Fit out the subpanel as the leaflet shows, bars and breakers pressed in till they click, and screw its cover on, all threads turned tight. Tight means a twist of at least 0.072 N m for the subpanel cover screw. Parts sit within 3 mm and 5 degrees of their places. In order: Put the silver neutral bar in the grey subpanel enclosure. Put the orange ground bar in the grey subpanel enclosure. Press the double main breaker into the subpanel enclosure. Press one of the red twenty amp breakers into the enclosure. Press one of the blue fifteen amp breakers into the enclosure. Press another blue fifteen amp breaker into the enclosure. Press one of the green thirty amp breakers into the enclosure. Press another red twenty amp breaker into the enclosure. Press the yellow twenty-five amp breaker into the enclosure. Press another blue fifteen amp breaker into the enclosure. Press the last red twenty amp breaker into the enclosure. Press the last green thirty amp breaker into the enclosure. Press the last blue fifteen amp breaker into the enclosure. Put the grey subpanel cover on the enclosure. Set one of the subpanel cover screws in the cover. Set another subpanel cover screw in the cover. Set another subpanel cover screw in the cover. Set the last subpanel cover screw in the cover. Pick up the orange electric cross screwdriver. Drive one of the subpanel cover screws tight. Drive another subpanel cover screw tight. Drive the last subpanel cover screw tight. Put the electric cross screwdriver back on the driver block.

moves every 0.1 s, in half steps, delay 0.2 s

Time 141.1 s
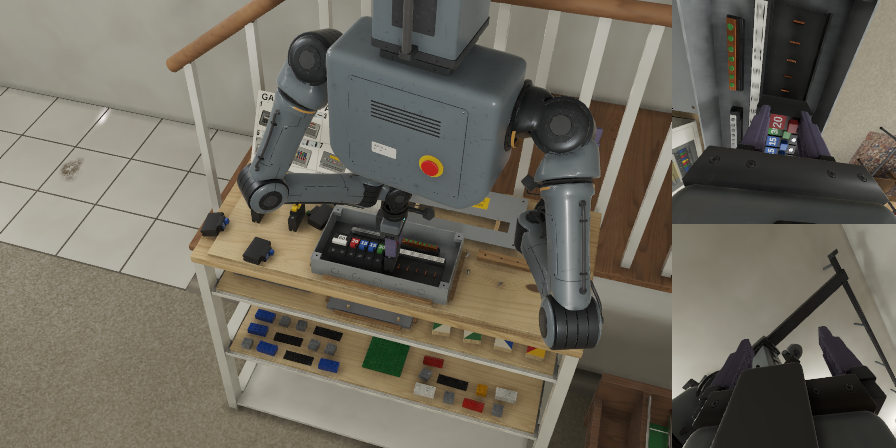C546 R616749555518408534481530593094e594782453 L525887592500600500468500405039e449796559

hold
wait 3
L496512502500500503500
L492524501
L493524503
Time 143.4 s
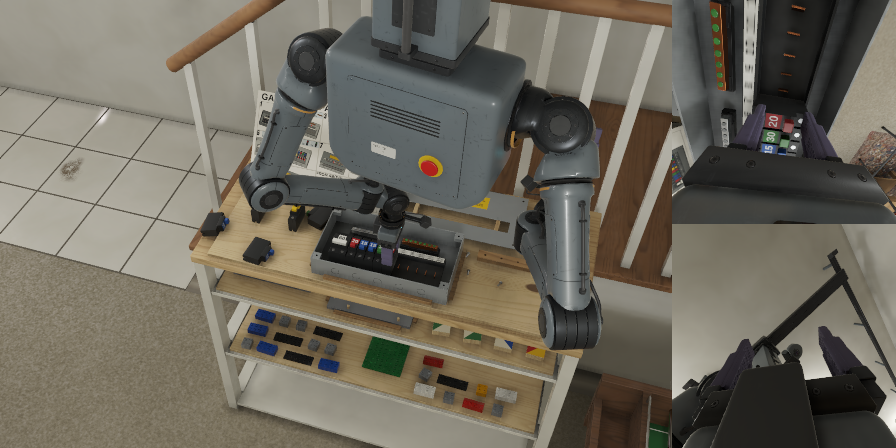C546 R616749555518408534481531593094e594782453 L523892591499600500468500405051e449796560

L503488510
L499462512500498500507
L481450516
L459456527
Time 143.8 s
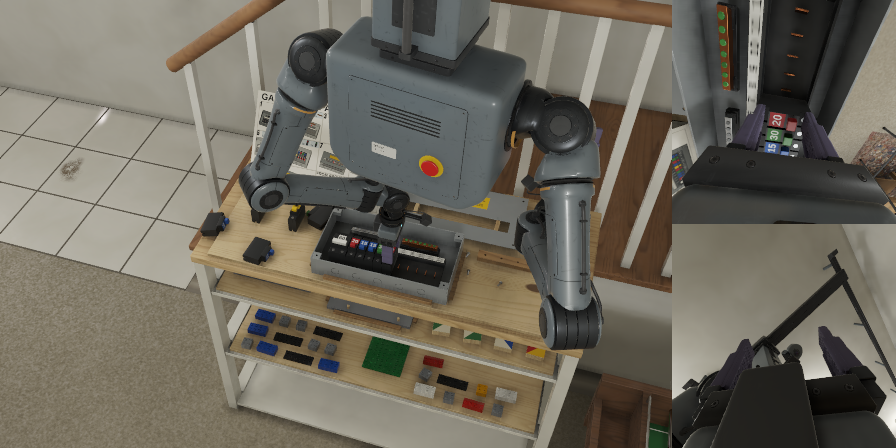C546 R616749555518408534481530593094e595782453 L524888593500600500468500405058e449796559

L434474549e485484462
L411490564
L399498571
L397500570e520502472
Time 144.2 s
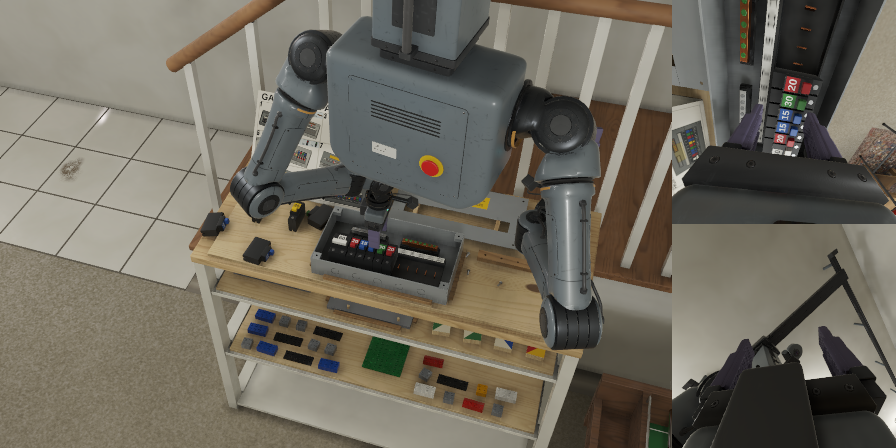C546 R616749555518408534481530593094e595782453 L510882603500600500469500405058e447793550

L398500572e521508495
L397498577e522514513
L399498574e517516529
L401498572e506514543
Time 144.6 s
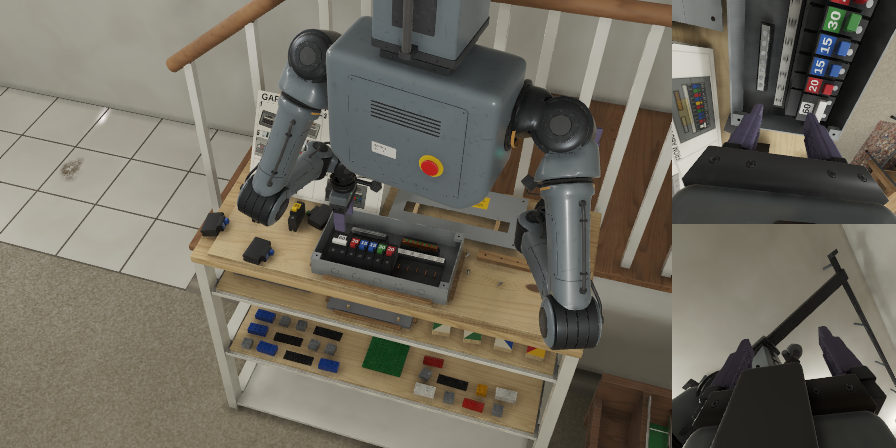C546 R616749555518408534481530593094e594782453 L487882618500600500469500405058e452794547

L401498572e494510554
L406498568e485504560
L426498553
L450500536
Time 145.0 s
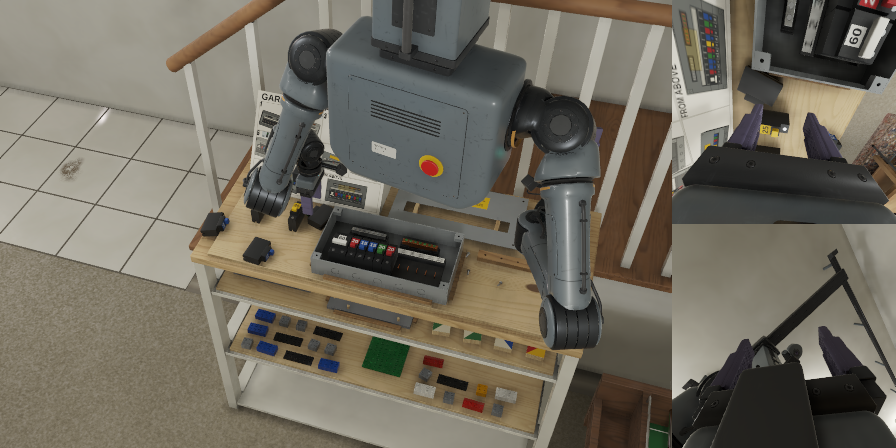C546 R616749555518408534481530593094e594782453 L467882632500600500469500405058e452796555

L476500517
hold
hold
hold
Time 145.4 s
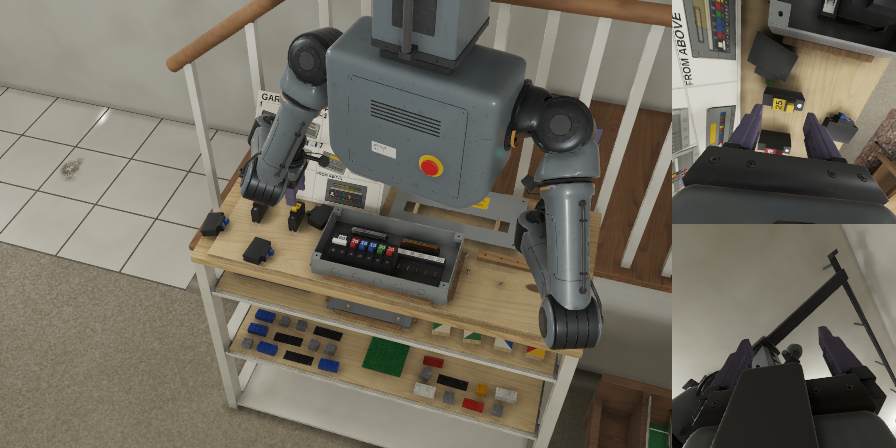C546 R616749555518408534481530593094e594782453 L458881639500600500469500405058e449796563

hold
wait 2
L498518499
L498536499
L500548500
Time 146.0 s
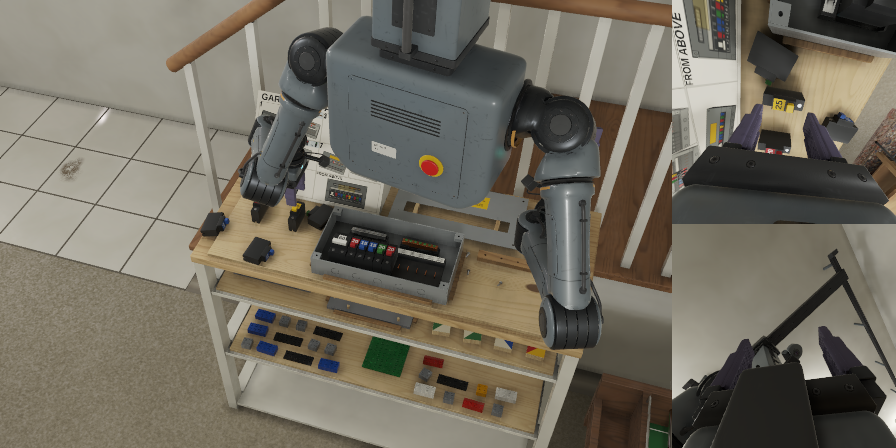C546 R616749555518408534481530593094e594782453 L458882639500600500469500405058e449796563

L500550503
L499544502
L498532499
L501518498
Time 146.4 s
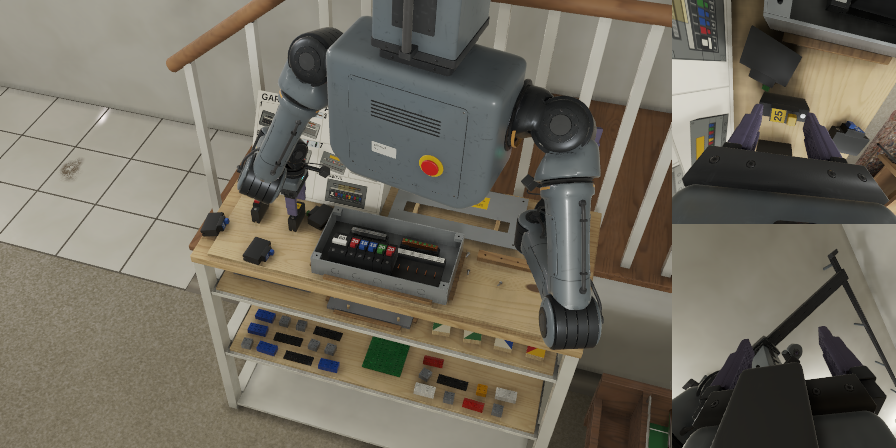C546 R616749555518408534481530593094e594782453 L458893639499600500469499405058e447796566

L500504500
L500500500
hold
L500500500500500500460
L500500500500500500460
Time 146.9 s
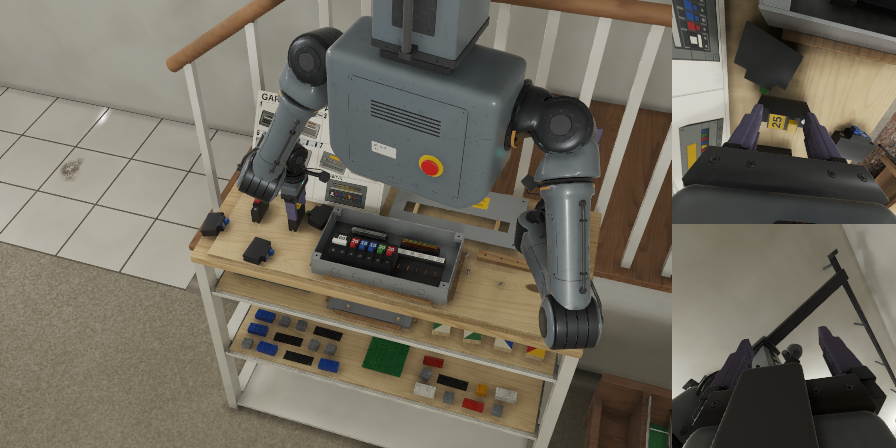C546 R616749555518408534481530593094e594782453 L458895638500600500469500405058e447796566

L500500500500500500460
L500500500500500500460
L500500500500500500461
hold
hold
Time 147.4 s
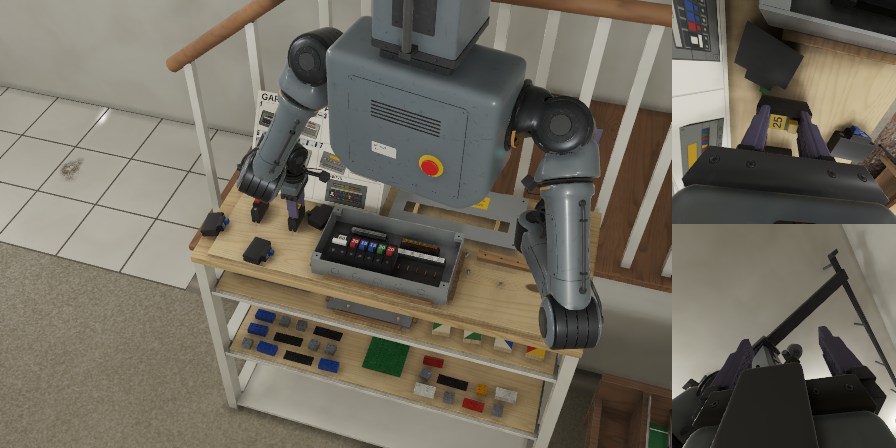C546 R616749555518408534481530593094e594782453 L458895638500600500469500405039e447796566

hold
L503476502
L513450506502502501500
L536438518505504506500e505502486
L564436528512506511500
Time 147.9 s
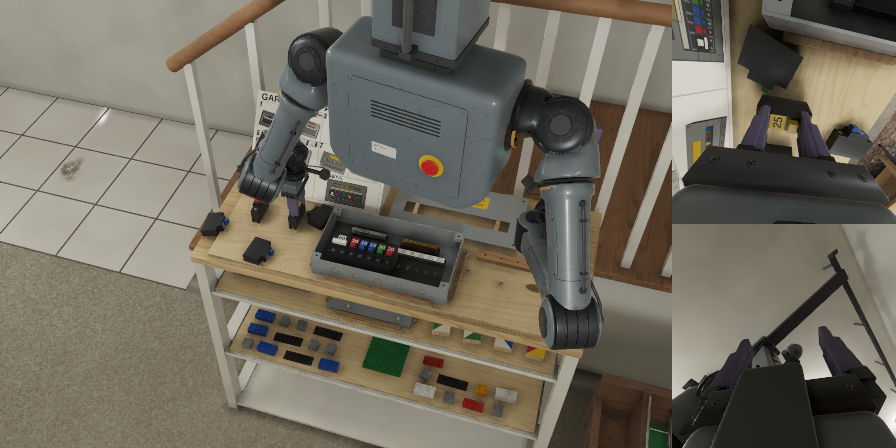C546 R616749555518408534481530593094e594782453 L459890639499600501468501405039e448796564

L587438532515506513500
L601442527516506511500
L607444514516506509500
L606446499513504506500
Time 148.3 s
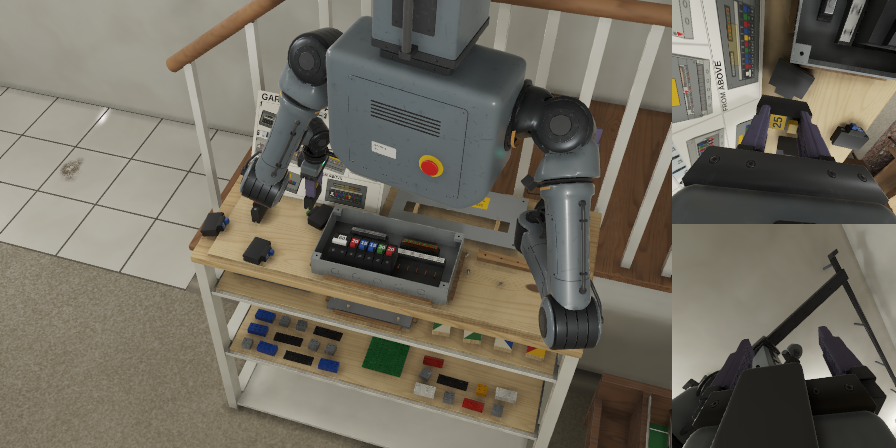C546 R616749555518408534481530593094e594782453 L477876645490599511464507407039e450797563

L607452477509502504500
L605456461507502500500
L601464444504500498500
L594472429501498496500
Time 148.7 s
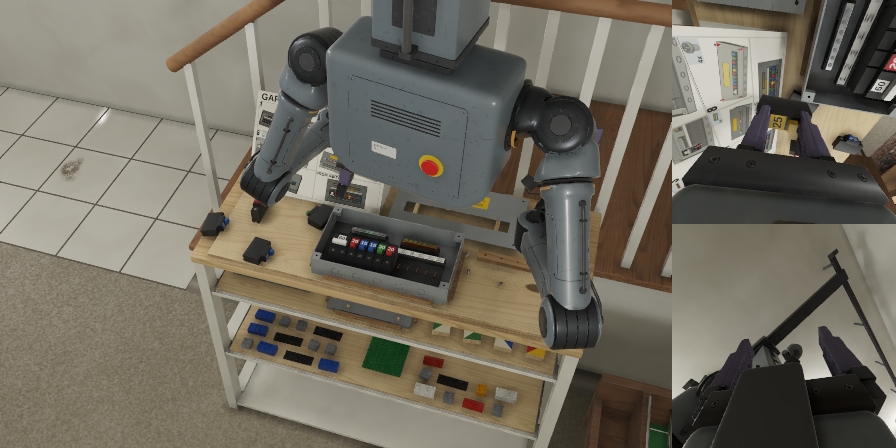C546 R616749555518408534481530593094e594782453 L501865641487597519461513409039e450797565

L585480413496498492500
L576488402491496491500
L564494391489496492500e515504472
L553498386485496490500e509500462
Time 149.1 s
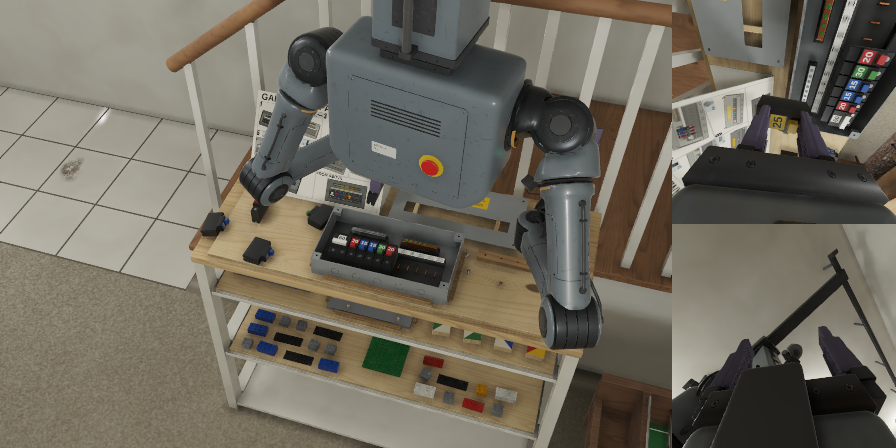C546 R616749555518408534481530593094e594782453 L518861626491598518463513408039e450797566

L542502385482496490500e502494452
L532502385481496492500
L523502411485498494500
L514502442491498496500
